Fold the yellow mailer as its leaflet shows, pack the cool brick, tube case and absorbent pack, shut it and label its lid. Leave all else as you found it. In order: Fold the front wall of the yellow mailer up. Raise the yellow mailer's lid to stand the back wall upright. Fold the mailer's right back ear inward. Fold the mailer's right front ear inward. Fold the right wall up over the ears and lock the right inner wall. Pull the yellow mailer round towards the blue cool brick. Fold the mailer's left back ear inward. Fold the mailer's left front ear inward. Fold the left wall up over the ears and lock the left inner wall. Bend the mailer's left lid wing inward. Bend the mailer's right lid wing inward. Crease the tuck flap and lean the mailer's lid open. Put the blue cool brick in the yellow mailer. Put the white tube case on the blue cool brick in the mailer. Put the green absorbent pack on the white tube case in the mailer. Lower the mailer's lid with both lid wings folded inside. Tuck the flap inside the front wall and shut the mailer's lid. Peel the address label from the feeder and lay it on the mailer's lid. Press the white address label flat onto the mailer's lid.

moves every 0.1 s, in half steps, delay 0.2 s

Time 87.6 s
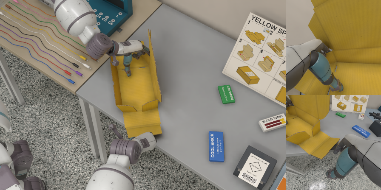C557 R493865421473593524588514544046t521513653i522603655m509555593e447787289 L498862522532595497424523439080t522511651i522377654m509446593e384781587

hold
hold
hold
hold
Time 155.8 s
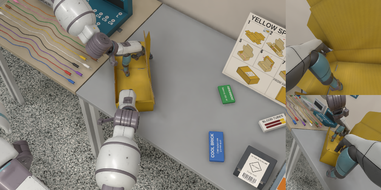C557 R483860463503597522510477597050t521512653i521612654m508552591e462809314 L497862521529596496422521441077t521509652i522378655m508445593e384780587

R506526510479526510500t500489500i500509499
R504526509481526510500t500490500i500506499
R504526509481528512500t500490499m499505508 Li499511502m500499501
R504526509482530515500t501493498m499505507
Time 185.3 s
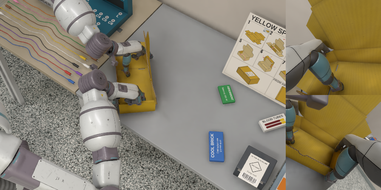C557 R485860468507600502599492511065t521500653i521616655m508553591e469831351 L497863521529596496423522440079t524511651i522377655m509446593e384781587

R503546495m500504513
R503534495
R503524495
R503514497
R505510497493512503500m499504512
R505510497490512500500i487497497
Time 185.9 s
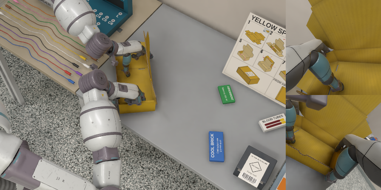C557 R485859468505600502599494512066t521500653i521618654m509553593e469831351 L497863521529596496423522440079t524511651i522377655m508446593e383781587

R507514497488512499500 Lm500498501
R506516499486512499500i489499497 Li496511502
R504518499486512499500i490500498m500503507
R502520498485510501500m500501505 Lm501498502
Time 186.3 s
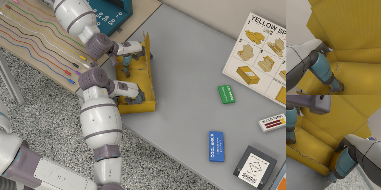C557 R485858468505600498599495511065t521500653i519615654m508555598e471831355 L497863521529596496422522441080t524512651i522378655m508446592e384781587

R503520497487508501500m500500504
R505522495i491501498m500499502 Lt501496501i498510502m500498503
R505526495 Li498509501
R504534493i492502499m500499501e495506497 Lt500496501
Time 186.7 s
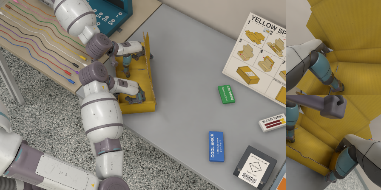C557 R485858469506599490599495509065t521500653i519615654m508555599e472830360 L497862521530595497422522441081t525513651i521377655m509446592e384780587

R504540493m500501502 Li498508501m500498503
R502546492i493502499m500501501 Lm500498503
R502550492499506506500i493503498m500501501 Lt499497500
R502554492i494503498m499500502
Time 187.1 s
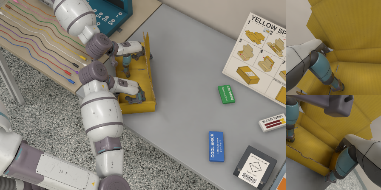C557 R485859469507599490599494509066t521499653i519615655m509555595e472830360 L497863521529596496422522441078t525512651i521380655m509446593e384780587

R500558492i495503498m499498503 Li498507501
R500564492498504508500t500502500m499498503
R500566492i496503498m500497503 Li498508502
R500566492t500503501i496503499m500497503 Li499509502
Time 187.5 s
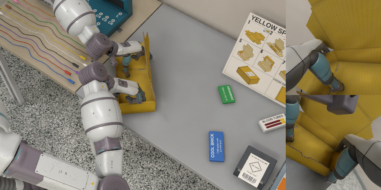C557 R485860469508599489599492508068t521498653i519615654m508557592e472830360 L497863521529596496422522441078t525511651i521379655m509446594e384781587

Ri497503499m500496503 Lt498498501i498509502m500498501
Rt501504501 Li498510502
Ri498503499m500495503
Lt498497500m499498502
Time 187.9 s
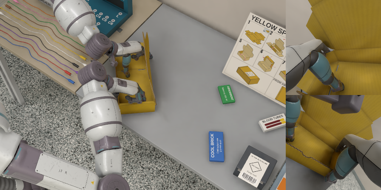C557 R485860469510599488599491509068t521498653i519616654m508556592e472830361 L497862521530595497423522440080t525512651i522378655m509446593e384781587

Ri499503500m500495503
Rt501505500 Lt497497500
Rt502506500i500501500 Li498509501
Ri501500500
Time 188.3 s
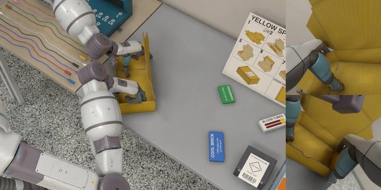C557 R485860469510599487599491509068t521498653i519618654m508554592e472830362 L497863521530595496423522440080t525512651i522378655m508446593e384781587

Rt502507501m501496502 Li497508501
R498564489i502500500 Li497508501
Ri502499500 Li497507501
Rt502508502 Lt496497501i498509502
Lt496497500i498508501
Ri500499501m500497502 Lt495497500m500499501
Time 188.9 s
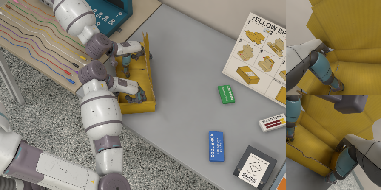C557 R486860469510599487599491509067t521498653i521617654m509553593e472830362 L497863521530595496423522440079t525512651i522379655m508445593e384781587

Rt503509501i500499500 Li497509501
Ri500499500m500498501 Li497510502
hold
Rm501500500 Lt494496501i498509502m501499502
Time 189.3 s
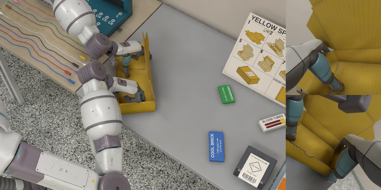C557 R484862470509599486599492510061t521502654i521616654m508551594e472831363 L497863521530595496423522440079t525512651i522381655m508446593e384781587

Rt501501500m501501500 Li498507501
Lt494495501
Rt500499500m501502500 Li498505500
Rt500498500m502502500 Lt493496500
